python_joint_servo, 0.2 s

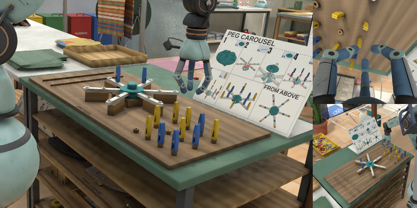R joints 14 29 92 2 51 -5, 510 -128 978, 1 -1 -100, 99 -17 1, 31, tips 0 -23 146, 20 11 147, -20 12 146. Torso joints 285. Base. Camera -295 -907 1302, 62 71 -32, 77 -63 8
arm.servo_j([0.243, 0.501, 1.613, 0.035, 0.892, -0.094])
arm.gripper.move(0.031)
arm.move_thumb(0.000, -0.023, 0.146)
arm.move_index(0.020, 0.011, 0.147)
arm.move_middle(-0.020, 0.012, 0.146)
torso.move(0.285)
base.move(0.000, 0.000, 0.000)

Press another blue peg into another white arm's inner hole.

arm.servo_j([0.346, 0.526, 1.603, 0.055, 0.881, -0.341])
arm.move_index(0.021, 0.011, 0.147)
